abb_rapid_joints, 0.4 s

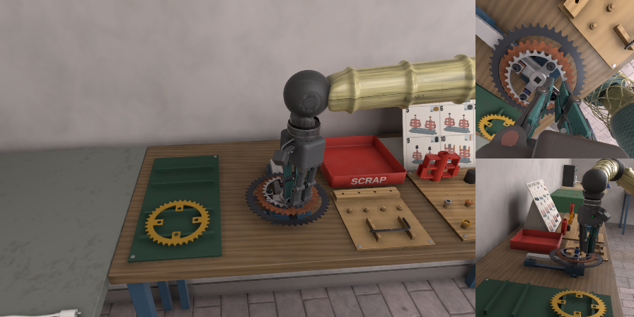R joints 123 33 74 110 116 84 -33, 639 -34 96, 0 0 -100, -97 -26 0, 15. Torso joints 430. Camera 119 229 558, 81 -20 -55, -25 -97 -2
MoveAbsJ [122.7,33.4,73.8,110.4,116.3,83.7,-33.3], vmax, fine, tool0;
g_MoveTo 14.8;
Set_torso [430.3];

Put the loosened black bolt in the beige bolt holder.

MoveAbsJ [124.2,33.3,72.0,111.0,117.1,82.3,-21.4], vmax, fine, tool0;
g_MoveTo 0.0;
